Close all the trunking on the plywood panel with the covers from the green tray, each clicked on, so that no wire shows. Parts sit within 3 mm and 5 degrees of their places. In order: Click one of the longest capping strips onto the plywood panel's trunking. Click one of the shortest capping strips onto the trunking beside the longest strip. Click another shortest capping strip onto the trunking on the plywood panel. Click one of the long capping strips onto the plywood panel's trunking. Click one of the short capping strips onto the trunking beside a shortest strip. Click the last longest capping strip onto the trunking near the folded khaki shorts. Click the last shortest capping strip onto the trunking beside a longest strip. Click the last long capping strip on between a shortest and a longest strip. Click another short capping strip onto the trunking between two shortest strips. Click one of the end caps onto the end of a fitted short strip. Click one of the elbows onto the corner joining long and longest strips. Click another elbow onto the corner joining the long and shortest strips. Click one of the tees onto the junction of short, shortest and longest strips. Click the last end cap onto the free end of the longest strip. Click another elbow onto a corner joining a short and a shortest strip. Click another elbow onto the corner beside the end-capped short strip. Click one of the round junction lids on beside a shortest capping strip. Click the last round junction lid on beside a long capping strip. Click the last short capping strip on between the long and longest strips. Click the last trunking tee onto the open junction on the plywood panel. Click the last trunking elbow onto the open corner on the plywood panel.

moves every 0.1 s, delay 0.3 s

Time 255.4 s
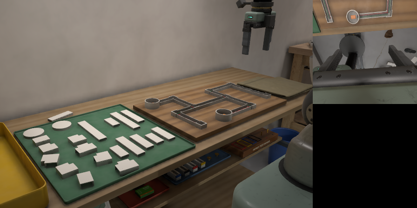C521 R583549498500600500578500563110e585465411

hold
R492500499
R480500498500500500460
R466500496500500500460
R455500494500500500460
R449500494500500500474
R447500494
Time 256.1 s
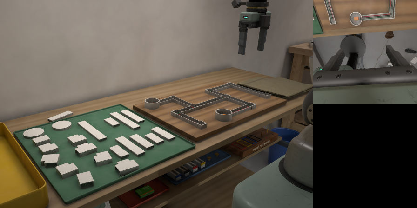C521 R574549497500600500578500563070e583465410

R447500494
R447500493
R447500493
R448500494
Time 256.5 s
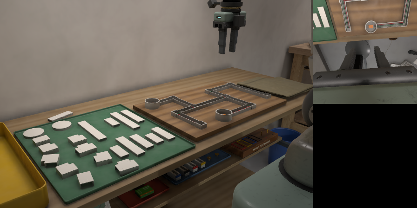C521 R551549494500600500578500563044e579465411

R447501494
R447500494
R447500494
R447500494
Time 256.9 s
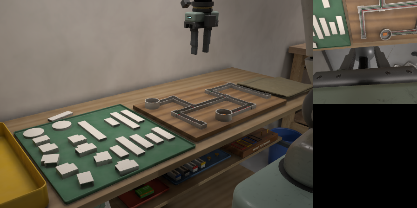C521 R528549491500600500578500563044e571468414

R447500494
R448500493
R448501493
R447501494
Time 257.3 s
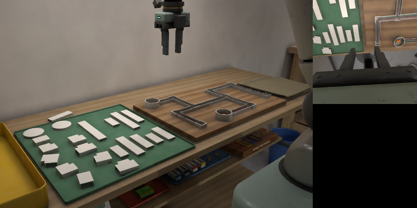C521 R505549488500600500578500563044e560472419

R447500494
R448501494
R448505494
R449511493
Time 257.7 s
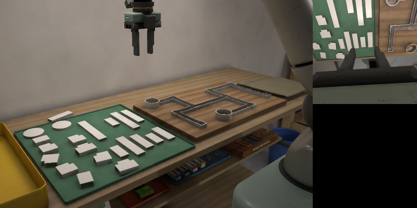C521 R481549485500600500578500563044e546480423

R453521494
R459530495
R466539497
R472544497
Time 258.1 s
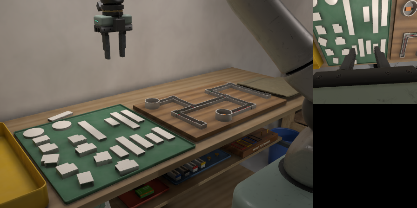C521 R459554482500600500578500563044e531492428

R478548498
R484550498
R489551498
R492552499
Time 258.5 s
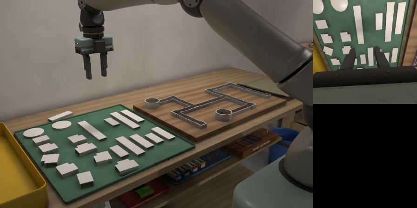C521 R447573480500600500578500563044e521505430

R494551500
R496548500e489520501
R498540500
R499530500
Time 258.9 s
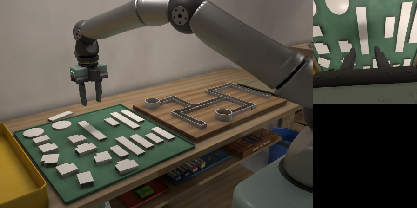C521 R443596480500600500578500563044e516515432

R500517500
R500506500
hold
hold
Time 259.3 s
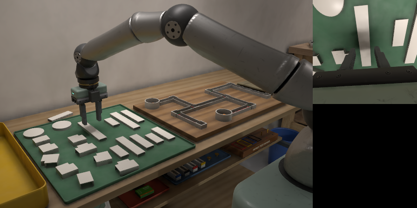C521 R442609480500600500578500563044e513521432

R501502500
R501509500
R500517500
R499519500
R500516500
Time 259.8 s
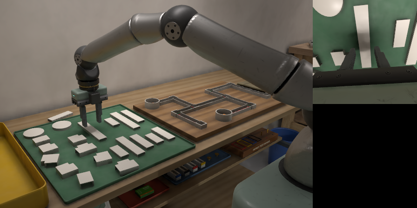C521 R442610480500600500578500563044e513521433

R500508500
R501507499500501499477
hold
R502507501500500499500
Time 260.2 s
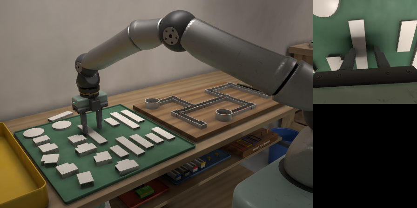C521 R442616480499600500578500563044e512524433

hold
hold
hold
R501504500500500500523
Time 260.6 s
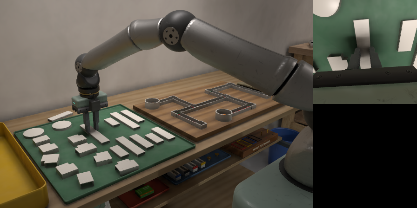C521 R442616479499600500578501563021e512524433

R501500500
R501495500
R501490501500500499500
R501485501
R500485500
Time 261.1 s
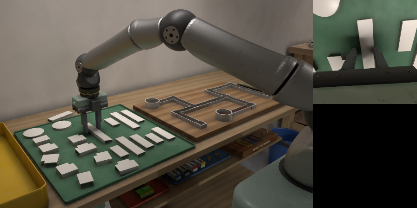C521 R442616480499600500578501562044e512523433

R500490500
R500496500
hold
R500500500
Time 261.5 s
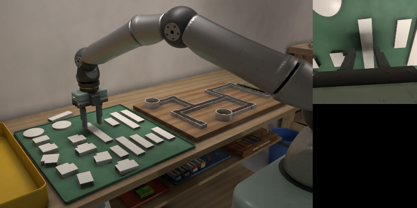C521 R442610480500600500578500562044e513521433

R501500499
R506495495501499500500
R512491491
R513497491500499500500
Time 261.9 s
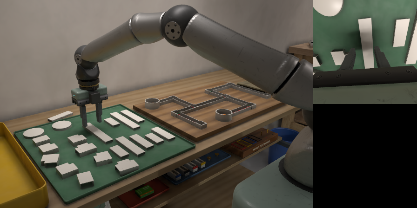C521 R442609480500600500578500562044e513520433

R510508493500499500500
R505508496
hold
hold
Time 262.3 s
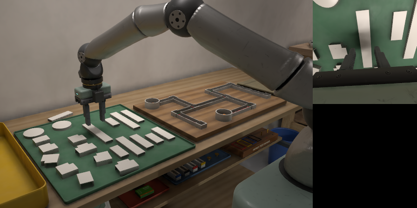C521 R447608477500600500577500564044e516513430

hold
R500510499
R501520500499500500500
R500521500
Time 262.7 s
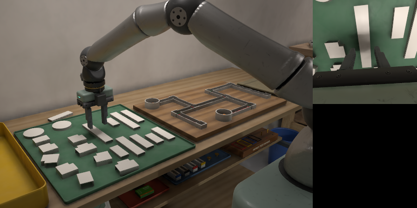C521 R448609476500600501577500564044e516513430

R500515500
R500508500
hold
hold
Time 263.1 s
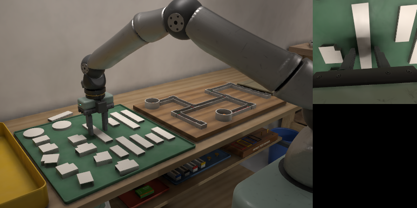C521 R448617476500600500577500564044e514517431

R500500500500500500477
hold
hold
hold
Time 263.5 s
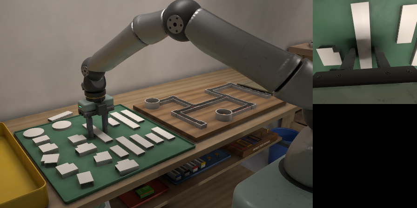C521 R448618476500600500577500564038e514517431

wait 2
R501487500
R504474502500501500500
R516467509500507500500
R528468517500512499500
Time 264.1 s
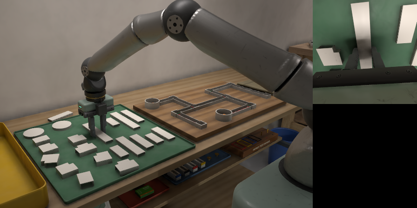C521 R448616476500600500577500564029e515516431

R538475522500516499500
R543485524500518500500
R544493526500519500500
R544496526500519500500
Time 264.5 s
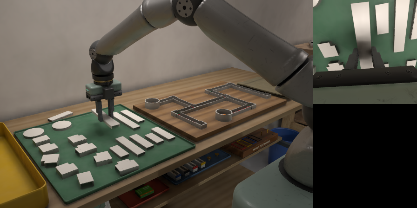C521 R459603482500600500586500551029e522505431

R544498525500519500500
R544499526500519499500
R544500526500518499500
R544500526500518500500
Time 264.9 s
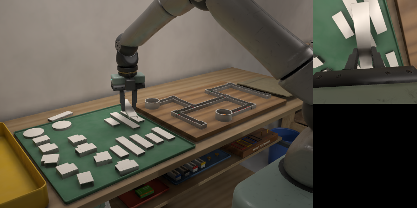C521 R478600494500600500597500524029e530498434

R545500525500519500500e512496508
R544500525500519500500e511498509
R543500526500518500500e512498511
R545500526500518500500
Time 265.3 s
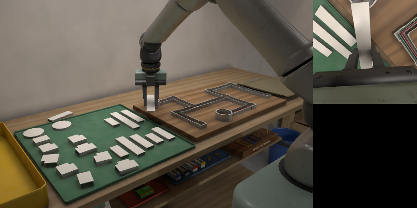C521 R498600505500600500600500495029e536495438

R544500525500519500500
R544500526500519499500
R544500526500519499500
R544500526500519500500
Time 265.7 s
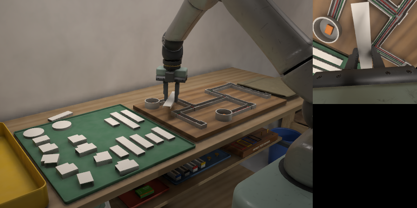C521 R517600517500600500594500467029e542494444

R544501525500518500500
R544503525500518500500
R542505524501518500500
R539506522501517500500
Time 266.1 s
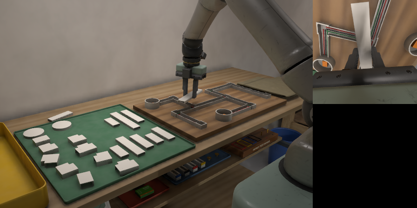C521 R537601528500600499581499442029e548497451

R528510516500512500500
R517511510500507500500
R507508505
hold
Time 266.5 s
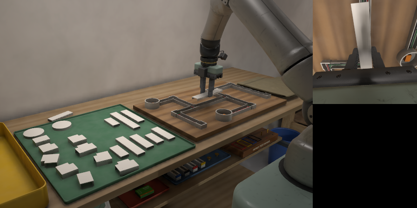C521 R553604537500600500565500424029e553501458

hold
hold
R500505499
R500510498500501500500
R500512499
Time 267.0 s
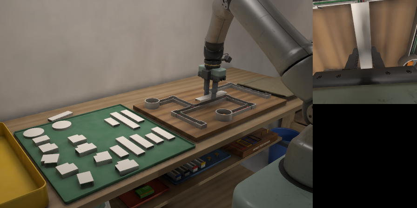C521 R554606539500600500563500422029e553503460

R500510500500500500500
R500511500
R500513499
R500515500
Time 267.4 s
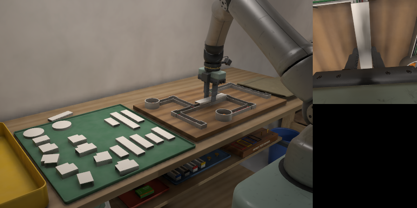C521 R554610538500600500562500422029e553504461

R500519499
R500520499
hold
hold
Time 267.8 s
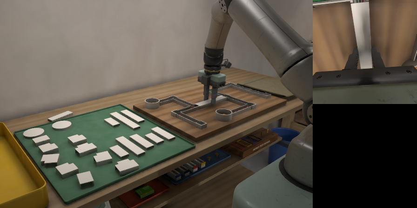C521 R554611538500600500563501422029e553505462

R500509499
R500500499
R500498499
R500497499
hold
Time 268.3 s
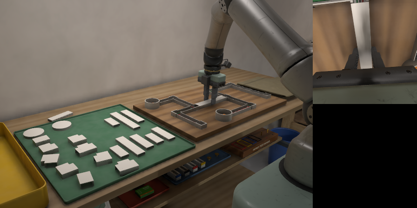C521 R554611538500600500563500422029e553505461

hold
R500500500500500500500
hold
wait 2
R500500500500500500510
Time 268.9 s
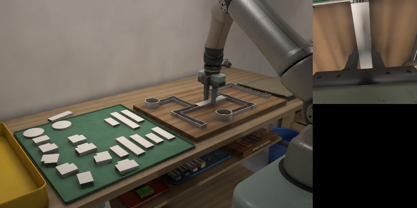C521 R554611538500600500563500422029e553505461

R500500500500500500508
hold
hold
R499495499
R498484497499499500500
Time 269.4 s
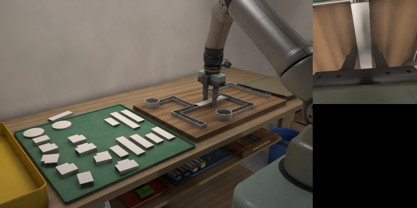C521 R554611538500600500563500422037e553505461

R492476490499495500500
R479478478500489500500
R469484467500484500500
R465490463500482499500
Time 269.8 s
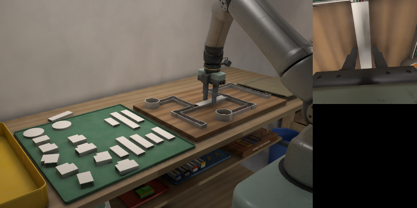C521 R554607537500600500564500423037e553501458

R465495462500482499500
R465498462500482500500
R465499462500482500500
R466500462499481500500
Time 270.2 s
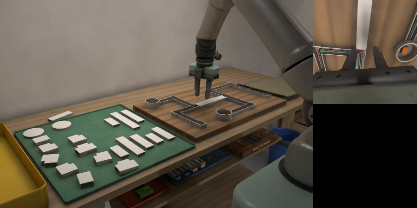C521 R540601523500600500580500440037e549492446

R465500462499481500500
R465500463500482500500
R464500462500482500500
R465500463500482500500
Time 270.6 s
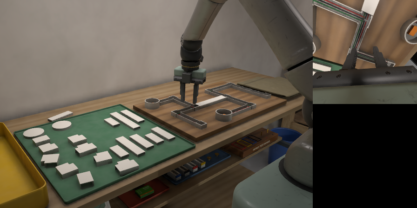C521 R525600506500600500594500466037e547486437

R466500463499482500500
R465500462499481500500
R465501462500481500500
R465500462500482500500
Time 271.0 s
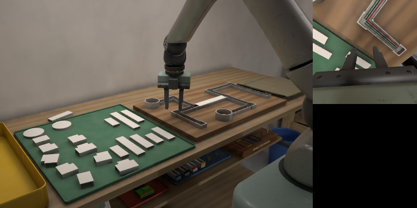C521 R510600490500600500600500493037e544483428

R465500463500482500500
R465500463500482501500
R465502462500482501500
R466503463499482500500
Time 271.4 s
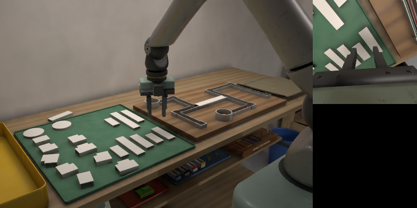C521 R495600473501600500598499521037e540483421

R466507463499482500500
R468512465500483500500
R474515471500486500500
R483517483500491500500
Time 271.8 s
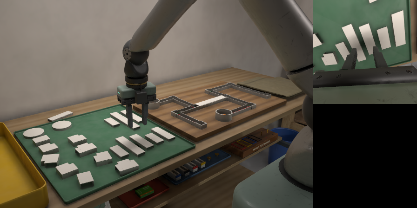C521 R479601456500600500588500547037e535485416

R492515492
R498509498500499501500
R500502500
hold
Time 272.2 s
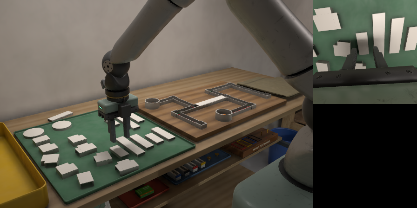C521 R470608446501600500578499562037e529489414

hold
R501509501
R501518501
R500520500
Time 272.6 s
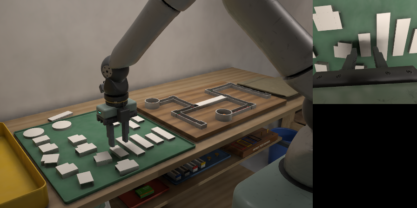C521 R469609445500600500578500563037e529489415

R500515500
R500509500
hold
hold
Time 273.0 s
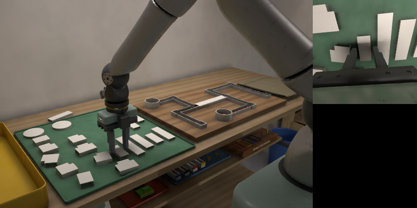C521 R470616445500600500578500563037e525493416

R500499500500500499483
hold
R500500500
hold
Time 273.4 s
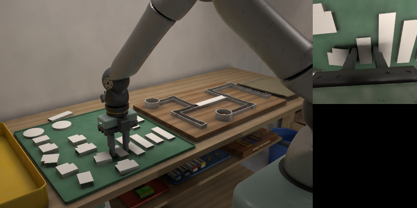C521 R470617445500600500578500563032e525493416

hold
hold
R501488501500501500500
R502476503500502500500e511488493
R510469511500507500500e516484495
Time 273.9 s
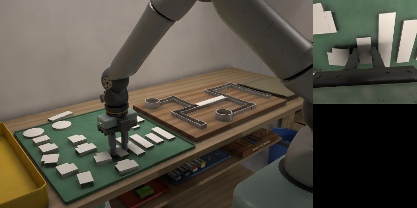C521 R470617445501600500578499563029e525494416

R517469521500513500500e519483499
R522476527500517500500
R523486528499518500500
R523492529500518500500
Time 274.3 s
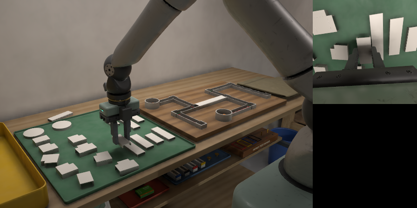C521 R474605450500600500584500554029e531487415

R524495529500519500500
R524497528500519500500
R524498529500518499500
R523499529500518499500
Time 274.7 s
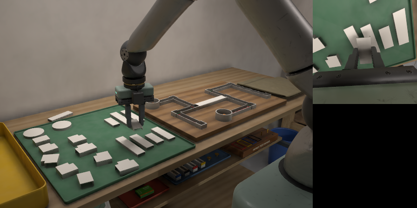C521 R484601463500600499596500528029e536484418

R523500529500518500500
R524501529500518500500
R524500529501518500500
R523500529501518500500
